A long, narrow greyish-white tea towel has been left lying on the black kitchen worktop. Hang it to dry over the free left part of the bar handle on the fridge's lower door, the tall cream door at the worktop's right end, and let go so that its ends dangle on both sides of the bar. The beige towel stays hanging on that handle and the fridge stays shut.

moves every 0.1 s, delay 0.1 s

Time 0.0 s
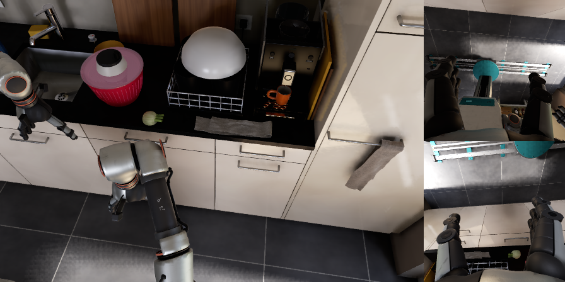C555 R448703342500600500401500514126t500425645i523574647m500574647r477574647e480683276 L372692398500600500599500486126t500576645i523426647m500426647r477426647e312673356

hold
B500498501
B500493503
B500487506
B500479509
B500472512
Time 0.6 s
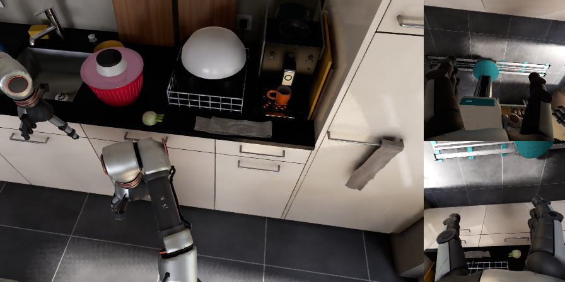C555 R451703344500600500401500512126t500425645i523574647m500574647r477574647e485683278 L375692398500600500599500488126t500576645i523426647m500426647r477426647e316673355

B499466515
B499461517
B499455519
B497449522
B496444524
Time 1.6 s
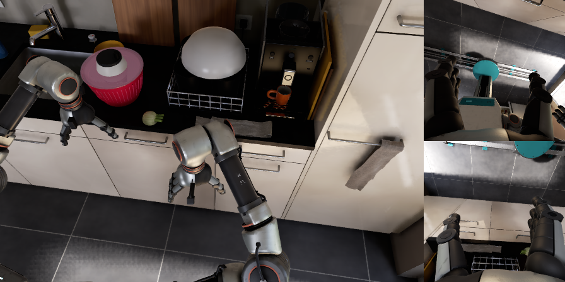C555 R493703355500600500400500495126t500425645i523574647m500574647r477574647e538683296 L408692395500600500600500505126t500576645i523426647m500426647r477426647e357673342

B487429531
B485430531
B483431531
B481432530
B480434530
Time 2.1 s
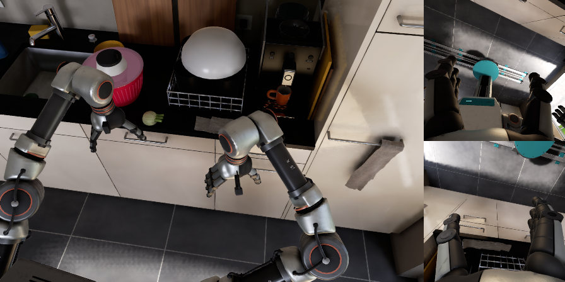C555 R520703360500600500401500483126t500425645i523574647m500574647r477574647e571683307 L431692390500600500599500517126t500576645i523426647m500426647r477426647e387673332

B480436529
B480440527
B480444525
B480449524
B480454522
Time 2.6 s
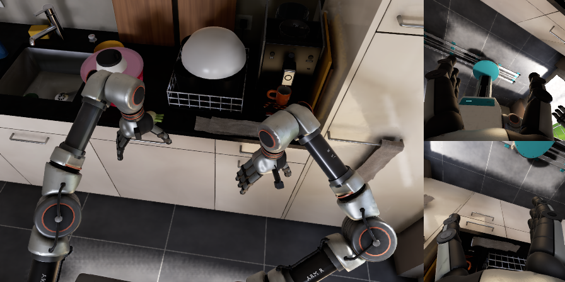C555 R542703364500600500404500473126t500425645i523574647m500574647r477574647e598683316 L451692385500600500596500527126t500576645i523426647m500426647r477426647e412673322

B482459520
B484464517
B486470514
B488476512
B491482509
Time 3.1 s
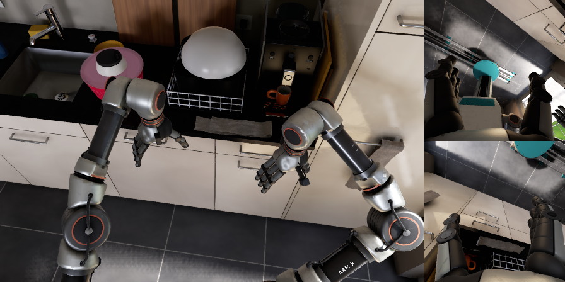C555 R555703366500600500405500467126t500425645i523574647m500574647r477574647e614683321 L462692381500600500595500533126t500576645i523426647m500426647r477426647e428673316

B494488506
B497494503
hold
hold
hold
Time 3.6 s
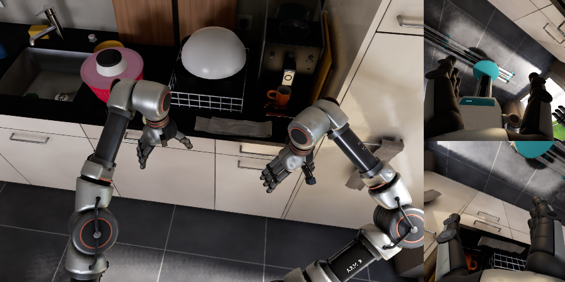C555 R557703366500600500406500466126t500425645i523574647m500574647r477574647e616683322 L464692380500600500594500534126t500576645i523426647m500426647r477426647e431673315

hold
hold
hold
hold
R499502509500502500500t500503500i500497500m500497500r500497500
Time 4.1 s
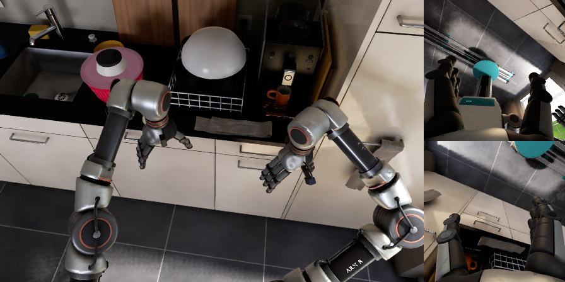C555 R557703366500600500406500466126t500425645i523574647m500574647r477574647e616683322 L464692380500600500594500534126t500576645i523426647m500426647r477426647e431673315

R498505520500504500500t500509500i500491500m500491500r500491500e494503513
R497509533500506500500t500511500i500489500m500489500r500489500e490506522
R496512542500508500500t500510499i500489499m500489499r500489499e486505525
R495513547500509500500t500508499i500489499m500489499r500489499e483500523
R494512548501509500500t500507500i500489500m500489500r500489500
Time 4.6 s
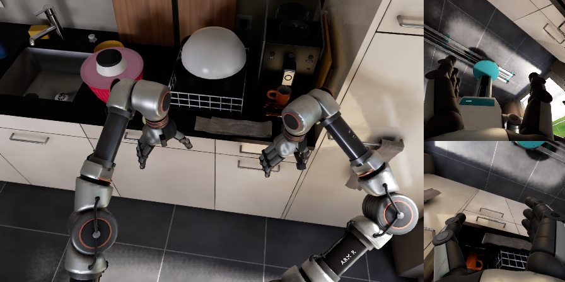C555 R555708384500600499402500478102t500438645i523558647m500558647r477558647e610684333 L464692380500600500594500534126t500576645i523426647m500426647r477426647e431674315

R495512548501510500500t500506500i500488500m500488500r500488500
R495513549501510500500t500507500i500487500m500487500r500487500
R495513550501510500500t500508500i500488500m500488500r500488500
R495513550502510499500t500509499i500488500m500488500r500488500
R495513549502509499500t500510499i500488500m500488500r500488500
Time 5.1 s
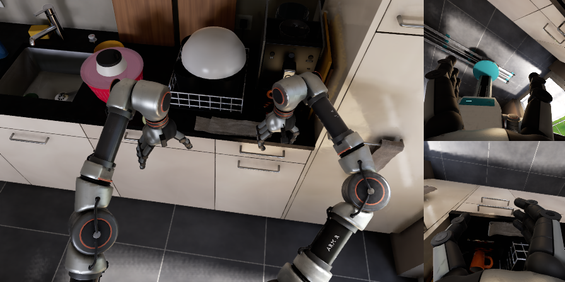C555 R553715411500600499400500497075t500447645i523540647m500540647r477540647e596682345 L464692380500600500594500534126t500576645i523426647m500426647r477426647e431673315

R495512549502509500500t500510500i500488500m500488500r500488500
R495514548501510500500t500511500i500490500m500490500r500490500
R496518546501510500500t500510500i500495500m500495500r500495500
R497520539502507500500t500512500i500496500m500496500r500496500
R499521531502504499500t500512500i500498500m500498500r500498500
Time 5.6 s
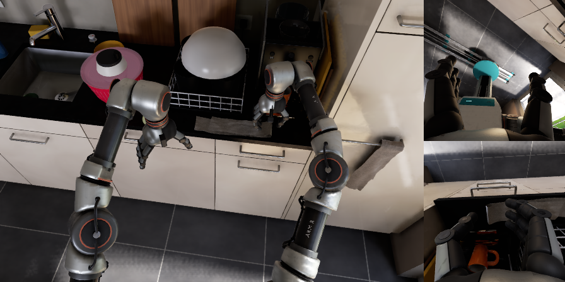C555 R550724435500600499401500513048t500462645i523527647m500527647r477527647e577686360 L464692380500600500594500534126t500576645i523426647m500426647r477426647e431673315

R500521524t500502500
R501522520t500508498i500494499m500494499r500494499
R501520516501500500500t500504500i500499500m500499500r500499500
R501516511t500505500i500501500m500501500r500501500
R500509505t500504500i500499500m500499500r500499500
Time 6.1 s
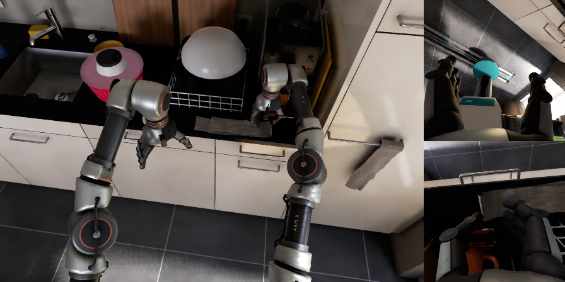C555 R551735445500600499401500515036t500471645i523524646m500524646r477524646e568694366 L464692380500600500594500534126t500576645i523426647m500426647r477426647e431674315

Rt500502500i500502500m500502500r500502500
hold
hold
R501505502
R501511503
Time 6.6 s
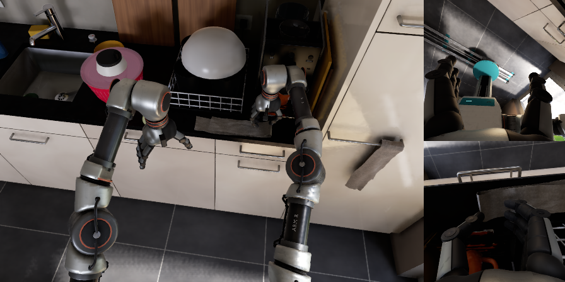C555 R551736446500600500401500515036t500472645i523526646m500526646r477526646e568695366 L464692380500600500594500534126t500576645i523426647m500426647r477426647e431674315

R500515503500499500500
R500517503
R500516502500499500500
R500514501
R501513500
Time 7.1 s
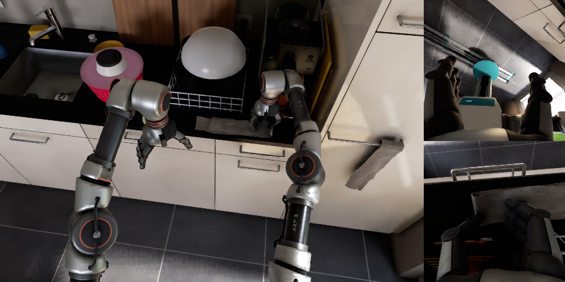C555 R551744447500600500401500513036t500473645i523526646m500526646r477526646e569698367 L464692380500600500594500534126t500576645i523426647m500426647r477426647e431674315

R501510500
R501507500
Ri500500501
Rt500499501m500500501r500500501
hold
Rt500509501i500493501m500493501r500493501
Rt500513500i500494501m500487496r500494501
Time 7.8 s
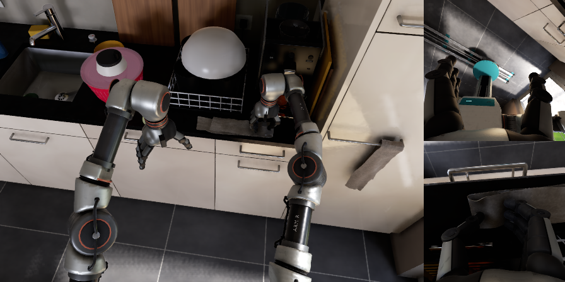C555 R551746447499600501401499513035t500473645i523526646m500525647r477526646e570699367 L464692380500600500594500534126t500576645i523426647m500426647r477426647e431674315

Rt500514499i500493501m500487496r500493501
Rt500515498i500493500m500487495r500492500
Rt500513498i500492500m500488495r500492500
Ri500492500m500489496r500492500
Rt500505499m500490496
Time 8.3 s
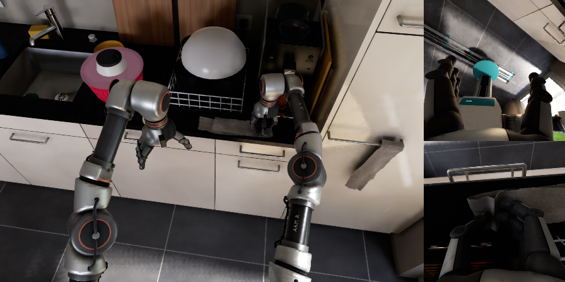C555 R550746447499600501401499513001t500490644i523515646m500509642r477514646e570699367 L464692380500600500594500534126t500576645i523426647m500426647r477426647e431674315

Rm500490496
Rm500489495
hold
Rm500489495
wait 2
R502500500500497499500m500489495
R502492500501493499500
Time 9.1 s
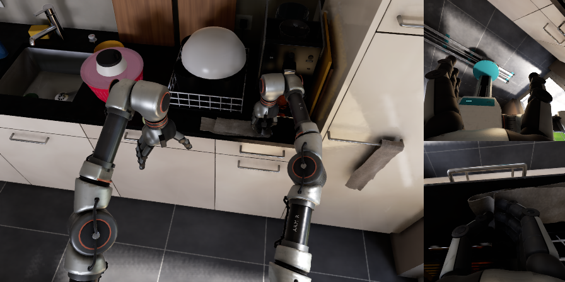C555 R550746447500600500401500513000t500490645i523512646m500508642r477511647e570698367 L464692380500600500594500534126t500576645i523426647m500426647r477426647e431674315

R501481499503488498500
R499470497504484498500m500488495
R499465495504483498500
R500466496504483498500m500488494
R501467496504483498500
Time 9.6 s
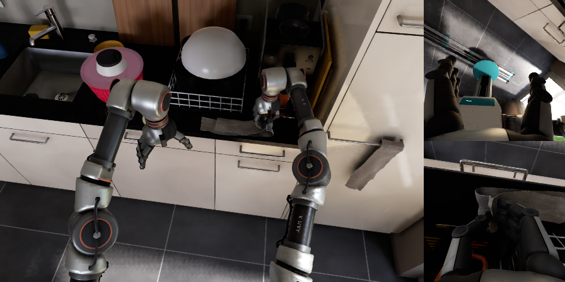C555 R551732445502600507401503487000t500489645i523511647m500507643r477511647e572691363 L464692380500600500594500534126t500576645i523426647m500426647r477426647e431674315

R501468494504483498500
R501468493504483497500
R502470492505484496500
R502472492505484496500
R502473492505484495500
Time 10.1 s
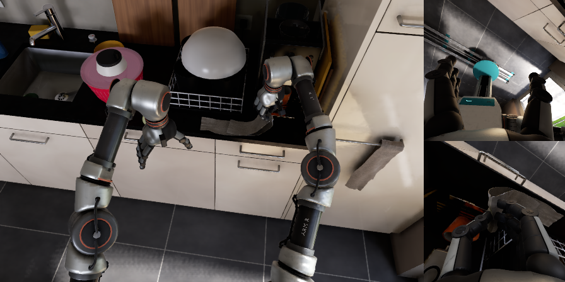C555 R552715442504599516410511457000t500489645i523511647m500506642r477511647e576682358 L464692380500600500594500534126t500576645i523426647m500426647r477426647e431674315

R502473491506484495500
R503473490506484494500
R504473489506485494500
R504474489506485495500
R506475489506484495500
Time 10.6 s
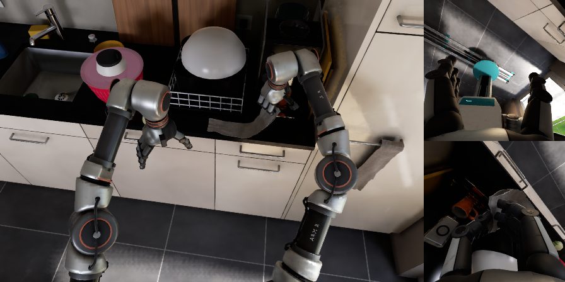C555 R553700437507595529429525435000t500489645i523511647m500506642r477511647e583676350 L464692380500600500594500534126t500576645i523426647m500426647r477426647e431674315

R507475488506484495500
R508474488506485495500
R509473488506486494500
R513470486508488493500e515490481
R516466484509489492500
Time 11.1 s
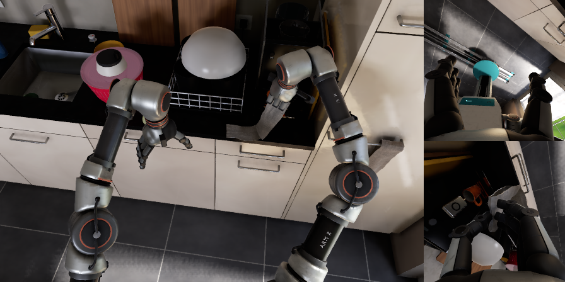C555 R558686431507590542453540421000t500489645i523511647m500506642r477511647e591672342 L464692380500600500594500534126t500576645i523426647m500426647r477426647e431673315

R520463482510489491500
R522463482511489491500
R525464482511490491500e521504482
R526465483511490491500
R527466484511491491500m500488494
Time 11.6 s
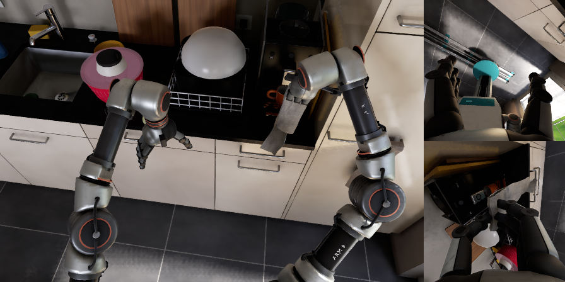C555 R570666422510578561477562425000t500489645i523511647m500506642r477511647e602671331 L464692380500600500594500534126t500576645i523426647m500426647r477426647e430673315

R529467484512492492500e518508487
R532467483513495495500e519514490
R536468484514499497500e518517493
R539469486514500497500e516519495
R541471487514500497500e514520499
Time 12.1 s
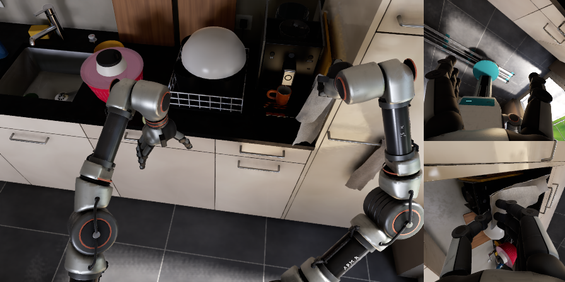C555 R587647413511560579492580441000t500488645i523511647m500506642r477511647e612679326 L464692380500600500594500534126t500576645i523426647m500426647r477426647e431674315

R542475489514501498500e513520500
R542480491512501499500e512519498
R543485493509501499500e509516499
R542488495507501499500
R539492497506500498500
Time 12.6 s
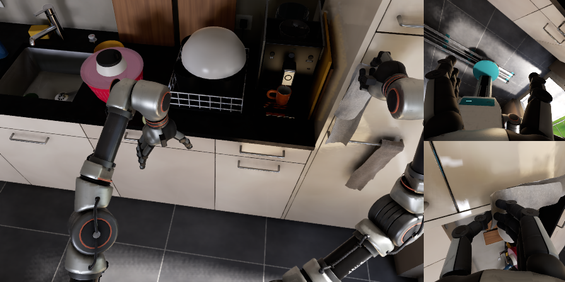C555 R611635408512542590494591459000t500488645i523511647m500506642r477511647e617687325 L464692380500600500594500534126t500576645i523426647m500426647r477426647e430673315

R535494498506500499500
R528496499505501499500e504508499
R518498499503501499500
R508499500
hold
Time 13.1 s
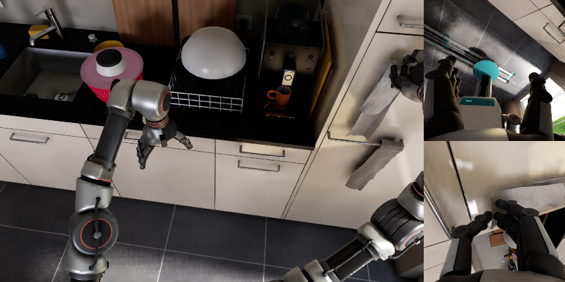C555 R626633408513535593495594466000t500488645i523511647m500506642r477511647e619690324 L464692380500600500594500534126t500576645i523426647m500426647r477426647e431674315

hold
hold
hold
hold
R501500507
